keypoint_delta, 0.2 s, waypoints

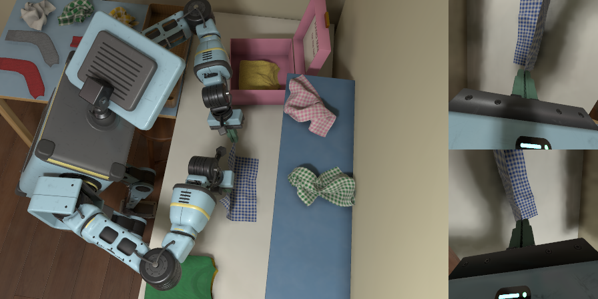R -2 1450 567, 33 94 6, 94 -32 -13, 2. L 23 1448 752, 29 92 -24, -93 33 14, 1. Base. Camera 2399, -1 90 44, 100 1 0

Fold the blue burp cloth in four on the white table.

R480517502501500500492504501 L481518503501500500493504501 B500500500
